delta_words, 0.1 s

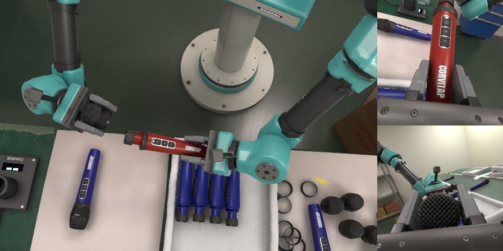R -182 641 224, 84 -32 -43, -42 12 -90, 51. L 10 730 176, -93 31 20, 18 -11 98, 35. Camera 1664, 1 95 31, 100 -1 0

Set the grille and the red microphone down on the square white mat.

R left 7 down 6 away 1 tipaway 4 cw 5 tipleft 5 close 6 L right 1 up 5 away 1 tipaway 4 ccw 7 tipright 9 close 10
